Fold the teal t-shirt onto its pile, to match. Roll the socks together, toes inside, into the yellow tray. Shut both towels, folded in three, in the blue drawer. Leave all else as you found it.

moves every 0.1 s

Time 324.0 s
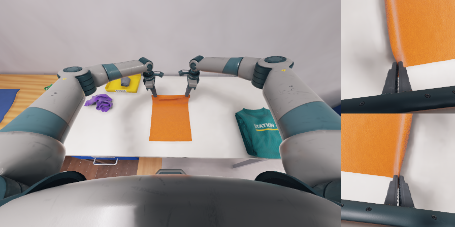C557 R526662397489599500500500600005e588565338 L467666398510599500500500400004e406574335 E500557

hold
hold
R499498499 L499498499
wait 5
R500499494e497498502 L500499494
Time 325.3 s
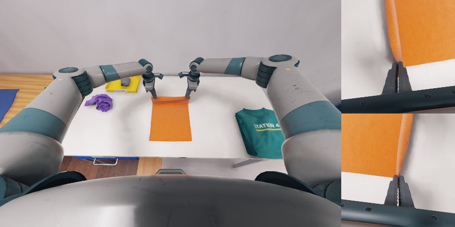C557 R526662392489599501500499600005e591564338 L467666393510599500500500400004e403574334 E500557

R501506474 L500503477
R501510475 L500508478
R500514477 L500512479
R500518478 L499516479
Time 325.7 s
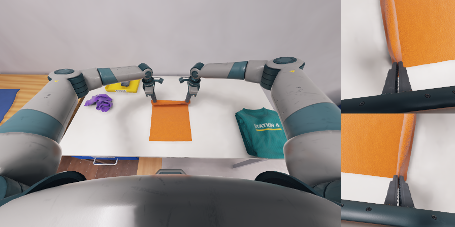C557 R527666385489599500500500600005e595565336 L467668386510599500500500400004e399575332 E500557

R500520478 L499517480
R500520479 L500517481
R500519479e500510498 L500517482
R500519480 L500517482
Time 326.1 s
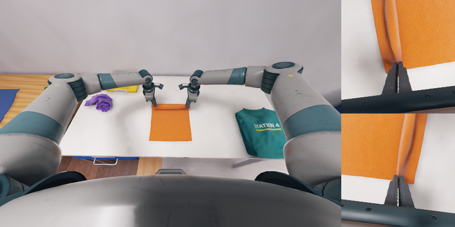C557 R527673378489599500500500600005e597568334 L467675380510599500500500400004e397578330 E500557

R500519480 L499517482
R500520481 L499517483
R500521481 L500518483
R500521481 L500518483
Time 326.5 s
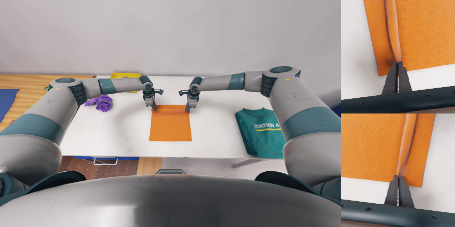C557 R527680372489599500500500600005e598572333 L466681375510599500500500400004e395582328 E500557

R500520482 L500517484
R500516484 L500514485
R500513487 L500511488
R500507492 L500506492
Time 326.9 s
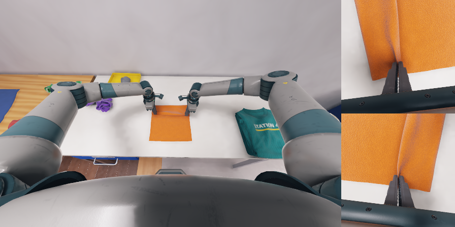C557 R526685368489599500500500600005e599575332 L467685371510599500500500400004e394585327 E500557

hold
R501503497
hold
hold
L500500499
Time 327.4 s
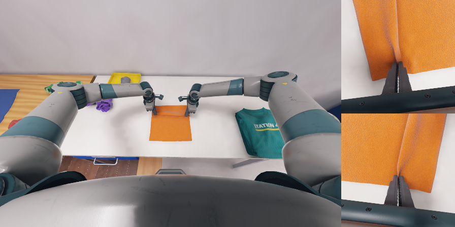C557 R526686367489599500500500600005e599576332 L467686370510599500500500400004e394586327 E500557

R501500500498500499500 L500498499499500500500e503497503
R502496501495500499500 L500494500496500500500
R502491502491500499500 L500489501492500500500
R502486502487499500500 L500484502488501500500
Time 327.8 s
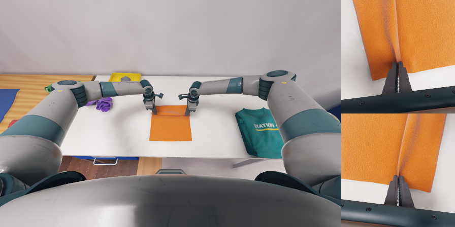C557 R527684367490599494500506600005e598575333 L466684371510599495499495400004e395584328 E500557

R501483502484499500500e481496509 L500481502485501500500
R500482501482498500500 L500481500483501500500
R500483500482498500500 L500483499481502500500
R499485499481498500500 L501485498481502500500
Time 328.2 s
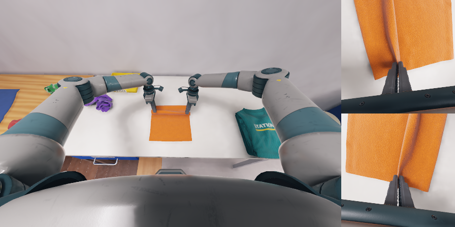C557 R527679368490596475498525597004e592574335 L466679371511596475498476403004e401583331 E500557

R500488498483498500500 L500488497483502501500
R499491498485499500500 L500491497486502501500
R499493498490499500500 L500493497490501501500
R500496497 L500496497494501500500
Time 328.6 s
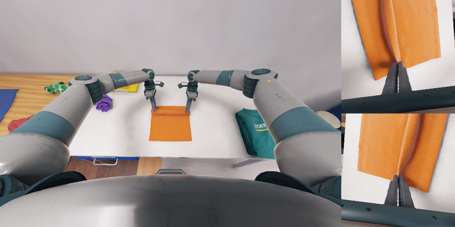C557 R527676368491591460497540592004e584577336 L467676370510592461496461408004e410583333 E500557

hold
hold
hold
L500499499
R500499499499500500500
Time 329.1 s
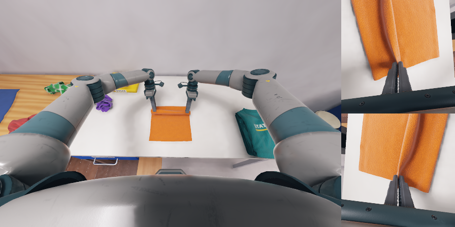C557 R527676368491591459497540591004e584577337 L467676370510591460496460409004e411584334 E500557

hold
R500500498498499500500 L500501497499500500500
R500502496497499500500 L500503495497500500500
R500506495495499501500 L500506494495501500500
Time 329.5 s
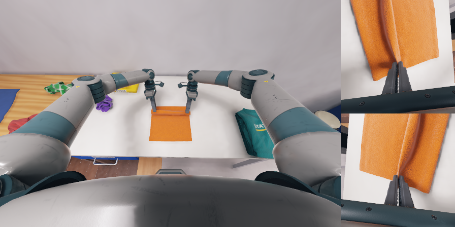C557 R527677367491590457496543590004e582578337 L467677370510590458496458409004e412584334 E500557

R499508495494499501500 L500508494493501500500
R499510497 L500511496
R500511499 L500512499498500501500
R500512502502500500500 L500512502502500501500
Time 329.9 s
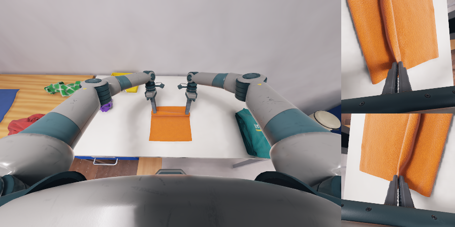C557 R527680367490588453495547588004e578582336 L467680369509588454495454411004e417587333 E500557

R500512503504500500500 L500511503504500500500
R500510504505500500500 L500510504505500500500
R500508503505501500500 L500508503505500500500
L500504502
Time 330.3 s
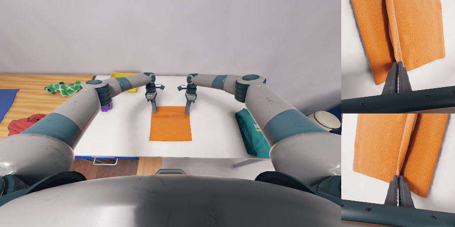C557 R527684369490590458495542591004e578583336 L467684371509590458495459409004e418588333 E500557

hold
R500500500
hold
R500499499
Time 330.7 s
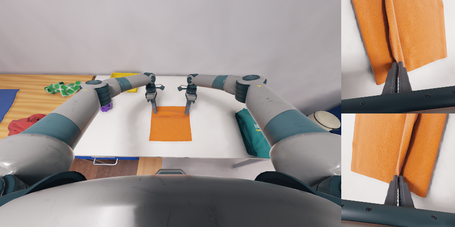C557 R527684369490591459496541591004e579583336 L467684371509591459495459409004e417588333 E500557

hold
R500499498501500500500 L500499498502499500500
R500499498503500500500e503495501 L500499498504499500500e494496500
R500499497507500500500 L499500497507499500500
R500499496510501499500 L499500496510499499500
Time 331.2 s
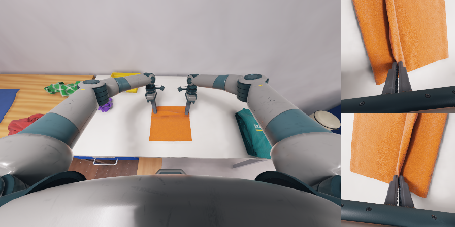C557 R526684368490592462496538592004e581582336 L467684371509592462496463407004e414587333 E500557

R501499495513501500500 L499500495512499499500
R500499495514502500500 L499499495513498499500
R500499494514502500510 L500499494513498499510
R500499494513502500503 L500499494513498499503
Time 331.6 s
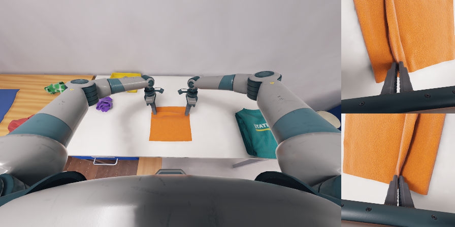C557 R527685367490596476498524597004e590578335 L466685370510596476498476403014e404585331 E500557

R500499493513501500510 L500499493513499499500
R500500492512501500500 L500499493512499500509
R500500491511501500521 L500500491511499500519
R499500491511501500500e511493498 L500501491511499500500e486497495
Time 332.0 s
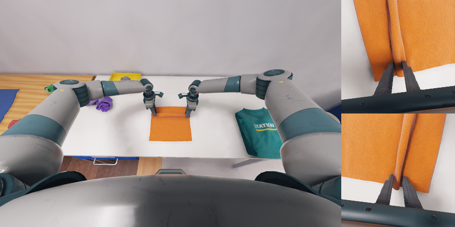C557 R527685365490599489499511599025e596575333 L466685368510599490499490401024e396584328 E500557

R500500492510501500505 L500500491510499499505
R500500493508501500500 L501500492508499499500
R500499494
R499499496503500500500
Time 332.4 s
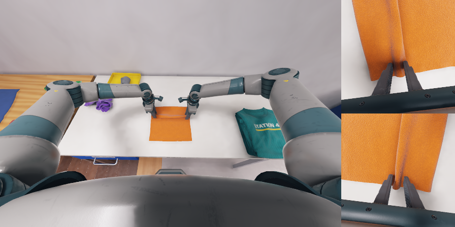C557 R527685363490600499500501600030e599573333 L467685366511599499500499400029e392583326 E500557

L500499498501500500500
L500499498
hold
hold
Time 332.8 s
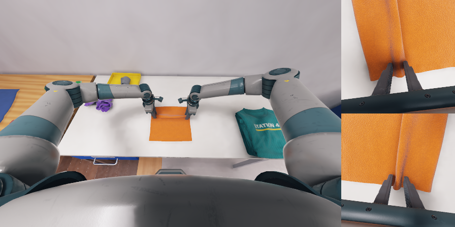C557 R527685363490600500500500600030e599573333 L467685365511599500500500400029e391583326 E500557

R500491499500500501506 L500492499500500500507
R500483500500500501515 L500484500500500500515
R500475504 L500476503501500501500
R500473508501500500500 L501473506
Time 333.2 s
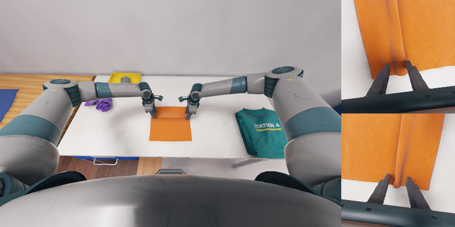C557 R527681364489599500500500600045e601571332 L467681365511599500500500400044e391581326 E500557

R499475516502501500500 L502475513503500501500
R497480524504501500500 L503479520504500500500
R495484534505501500500e488492507 L506485530505500500500
R493488540505500500505e482494509 L507488538505499500506
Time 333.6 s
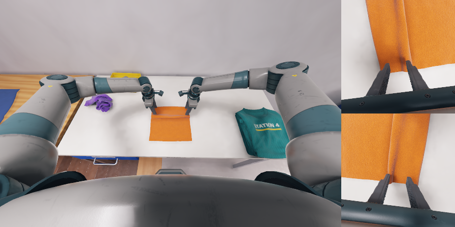C557 R526674371489599504501496600045e600567334 L467674372510599504500504400044e391578328 E500557

R493492541505500500500 L508492538505499500500
R494495536 L507495533
R496497523 L504497521
hold
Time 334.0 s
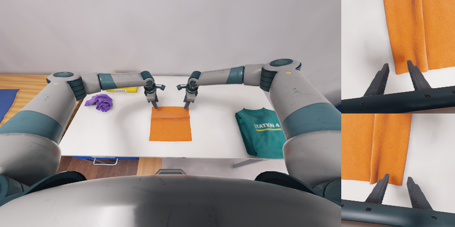C557 R524672383489599508501493600050e595566336 L470673383510599508501508400050e397577331 E500557

L500498503501500500500
hold
hold
hold
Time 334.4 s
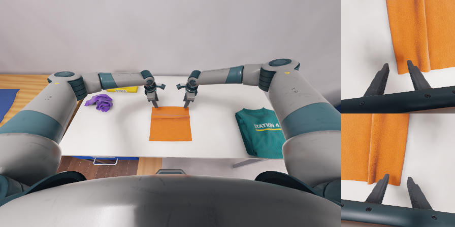C557 R523672384489599508501492600050e594566336 L470672384510599509501509400050e397577331 E500557

hold
hold
R500503500498500500500 L500504499498500500500
R500508502496500500500 L500509500495501500500
R500516503492499500500 L501516501492501500500
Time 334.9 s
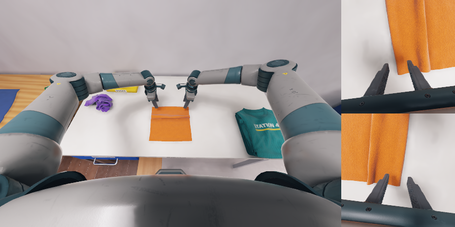C557 R523674384489599505501495600050e593567337 L469674384510599505500505400050e398578331 E500557

R501522504490499500490 L501522502489501500489e528513506
R500526503489499500500 L501525502489501500500
R500526502490499500500 L501525502490501500500
R500523501493499500500 L500522501493501500500
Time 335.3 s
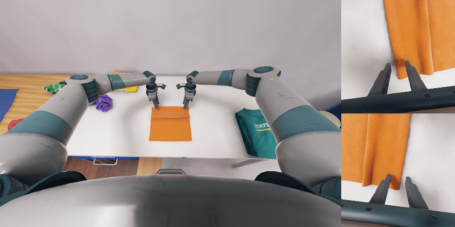C557 R524682386489599493500507600040e586575337 L470682385510599493499493400039e406582333 E500557

R500518500496500500500 L500518500495501500500
R500510499498500500500 L500510499
hold
hold
